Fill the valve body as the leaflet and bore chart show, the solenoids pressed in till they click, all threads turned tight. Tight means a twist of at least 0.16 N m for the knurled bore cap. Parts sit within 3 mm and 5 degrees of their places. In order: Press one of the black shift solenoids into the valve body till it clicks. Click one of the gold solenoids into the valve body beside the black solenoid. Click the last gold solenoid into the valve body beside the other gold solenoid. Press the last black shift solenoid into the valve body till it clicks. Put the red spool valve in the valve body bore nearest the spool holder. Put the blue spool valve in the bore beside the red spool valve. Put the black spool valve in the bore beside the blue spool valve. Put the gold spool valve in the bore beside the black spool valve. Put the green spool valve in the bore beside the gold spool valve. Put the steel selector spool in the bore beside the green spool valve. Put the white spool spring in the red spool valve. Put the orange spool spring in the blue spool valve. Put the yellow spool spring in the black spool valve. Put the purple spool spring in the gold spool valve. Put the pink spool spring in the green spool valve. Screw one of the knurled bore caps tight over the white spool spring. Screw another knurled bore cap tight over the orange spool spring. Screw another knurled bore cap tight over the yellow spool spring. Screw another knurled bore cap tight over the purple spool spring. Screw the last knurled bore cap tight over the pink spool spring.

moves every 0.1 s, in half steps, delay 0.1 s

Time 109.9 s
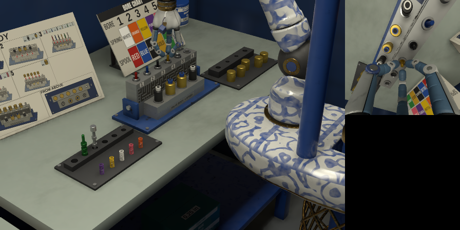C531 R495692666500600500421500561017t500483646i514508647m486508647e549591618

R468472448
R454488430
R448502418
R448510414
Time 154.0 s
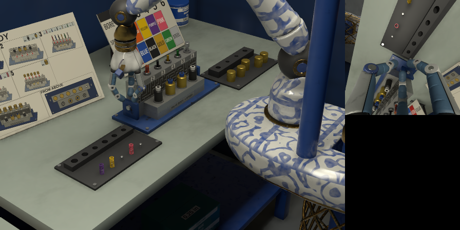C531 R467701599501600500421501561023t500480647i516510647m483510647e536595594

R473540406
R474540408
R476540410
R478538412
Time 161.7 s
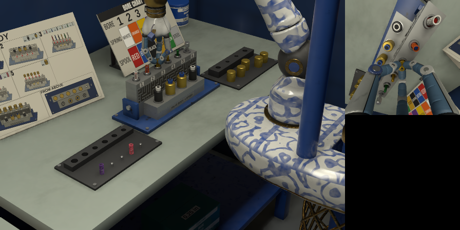C531 R487695657501600500421501561007t500488646i509505647m489506646e544592614

Ri501500500m499500500
Rt500498500i501501500m498501500
Ri502501499m498501499
Rt500497500m497501500
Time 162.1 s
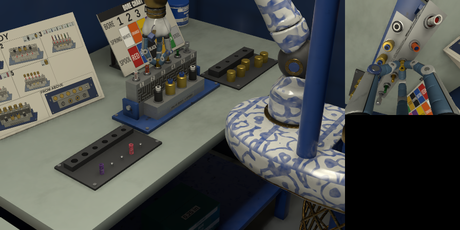C531 R488696657501600500421501561011t500486647i511506647m488507647e544593614

R500500500i503501500m497502500
Ri502501500
Ri503502500
Rt500499500
hold
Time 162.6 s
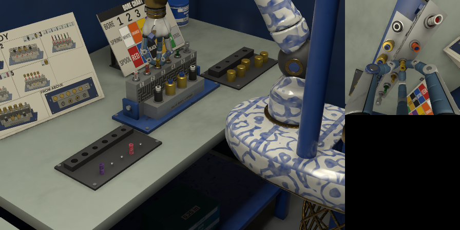C531 R488696657501600500421501561019t500483646i515509647m485508647e544593614

hold
hold
R500482500t500498500i501501500m499501500
R500464498
R496452488i501501500
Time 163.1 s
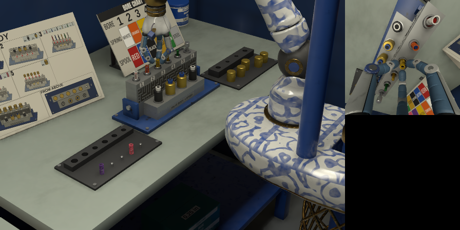C531 R487693657501600500421501561021t500481647i516509647m484509647e545592614

R490450472m499501500
R482468448
R474490428
R470510414
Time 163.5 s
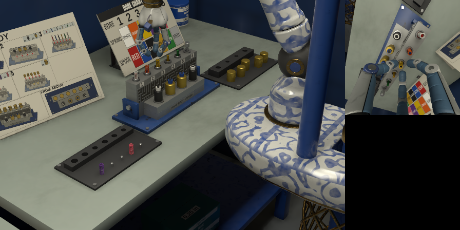C531 R484685646501600500421501561023t500480647i517510647m483510647e548589609

R468522410
R468526410
R468530408
R466530408
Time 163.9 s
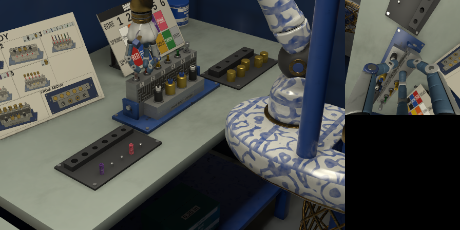C531 R477691626501600500421501561023t500480647i517510647m483510647e545590603

R465532406
R468530408
R468530408
R466530408
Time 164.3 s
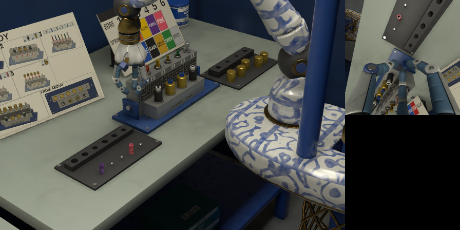C531 R470697608502600500421501561023t500480647i517510647m483510647e540592598

R466532408
R468530408
R468530408
R468530408
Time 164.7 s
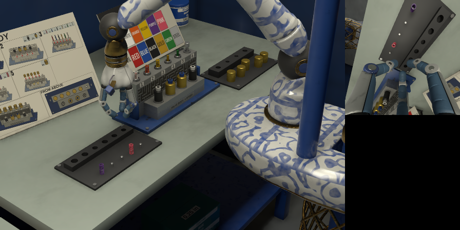C531 R462705584502600500421501561023t500480647i517510647m483510647e531599588

R468530408498500502500
R470532410
R470536416
R476538434
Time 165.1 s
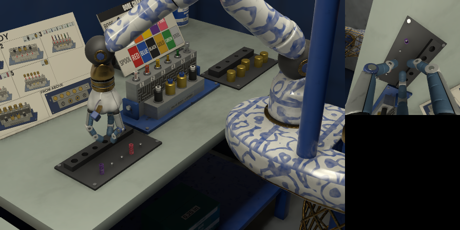C531 R455712564502600500421502562023t500480647i517510647m483510647e523608579

R484538456
R492530480
R498522494
hold
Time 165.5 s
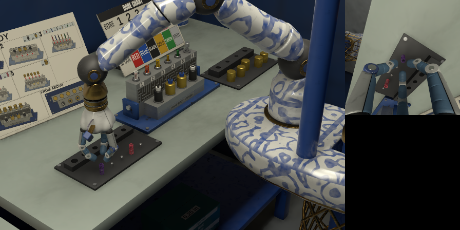C531 R453719558502600500421502562023t500480647i517510647m483510647e520613576

R500502500
hold
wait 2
R500514500
R500530500
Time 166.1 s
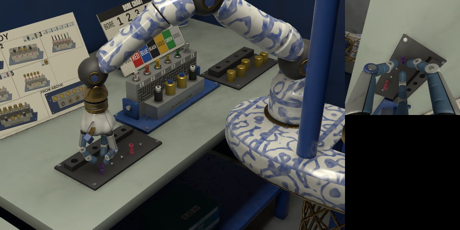C531 R453720558501600499421501562023t500480647i517510647m483510647e520613576

R500530500
R500520500t500503500i498498500m503498500
R500510500t500505500i496497500m505497500
Rt500505500
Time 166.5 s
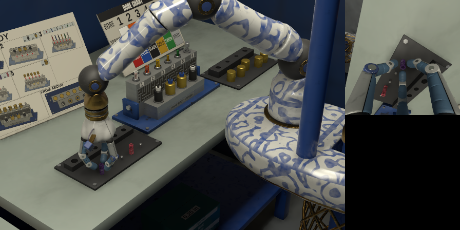C531 R453726558501600499421501562020t500482647i516509647m484509647e517616575

Rt500505500i495498500m505497500
Rt500505500i495498500m505497500
Rt500505500i495498500m505497500
Rt500501500i498499499m502499499
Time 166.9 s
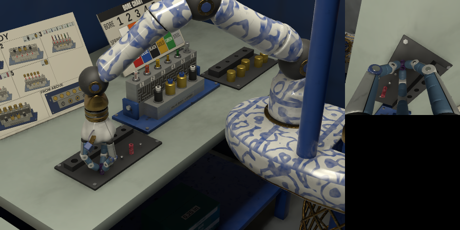C531 R453726558501600499421501562010t500488647i511507647m489506648e517616575

Rt500504498i494496496m506496496
Rt500507496i490494494m510494493
R500498500t500508495i490494494
R502482500
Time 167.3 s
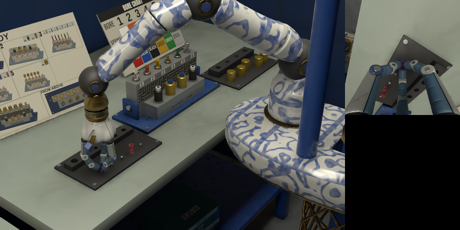C531 R453726558501600499421501562008t500488647i510506647m490506647e517616575

R502466502
R506456512i491494495
R510454526
R520456552
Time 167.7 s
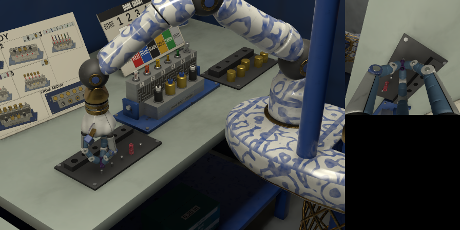C531 R454720559501600499421501562007t500488646i510506646m491506646e520612576

R532464578
R536466590
R536468592
R536470592e534466534
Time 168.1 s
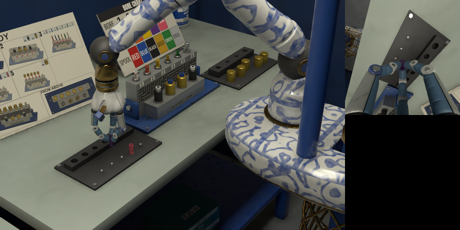C531 R460710577500600499421501561007t500488646i510506646m491506646e529601587

R538470592
R536470590
R536470592
R536470592
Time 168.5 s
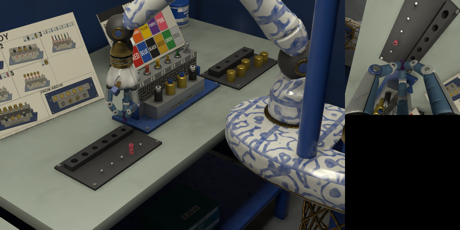C531 R468703597500600499421501561007t500488646i510506646m491506646e537594595

R536470590
R536470592i492494495m508494496
R539468594
R538468592
